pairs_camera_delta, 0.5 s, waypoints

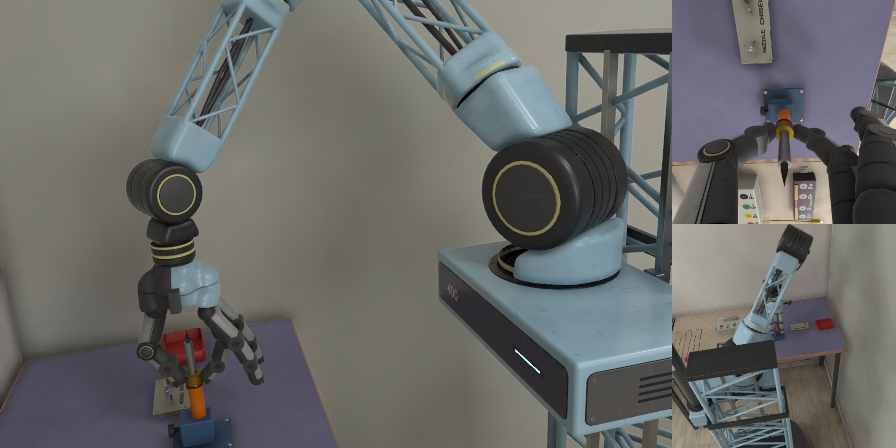R -215 218 959, 7 96 29, 99 -11 11, 17, tips 0 -21 175, 30 96 176, 0 19 178, -30 94 177. Camera 591, -7 -96 -29

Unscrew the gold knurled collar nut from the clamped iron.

position x=-3 y=-4 z=+2 rotation rx=-1.5 ry=-22.7 rz=-6.2 grip=+3 thumb thumb_x=+0 thumb_y=-2 thumb_z=+0 index index_x=+0 index_y=+0 index_z=+0 middle middle_x=+0 middle_y=+1 middle_z=+0 ring ring_x=+0 ring_y=+0 ring_z=+0
